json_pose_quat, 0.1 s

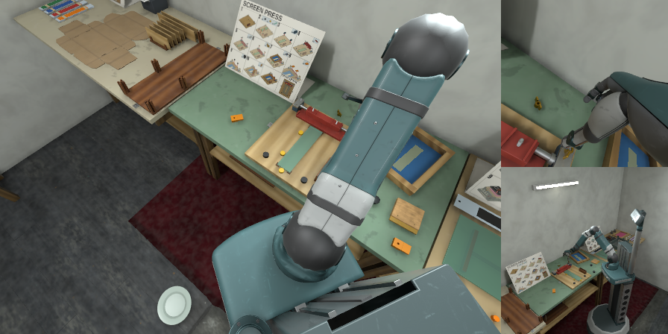R 447 -472 96, 19 -6 -98, 47 -87 15, 47, tips 15 4 126, 15 88 125, 6 44 74. Base. Camera 2 150 766, 47 -18 -86, -35 -94 0
{"arm": {"position": [0.447, -0.472, 0.096], "rotation": [0.054, 0.963, 0.251, 0.085], "gripper": 0.047, "thumb": [0.015, 0.004, 0.126], "index": [0.015, 0.088, 0.125], "middle": [0.006, 0.044, 0.074]}, "base": [0.000, 0.000, 0.000]}

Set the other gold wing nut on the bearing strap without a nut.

{"arm": {"position": [0.479, -0.474, 0.080], "rotation": [0.015, 0.973, 0.169, 0.159], "gripper": 0.040, "thumb": [0.015, 0.007, 0.124], "index": [0.015, 0.076, 0.125], "middle": [0.006, 0.043, 0.075]}}
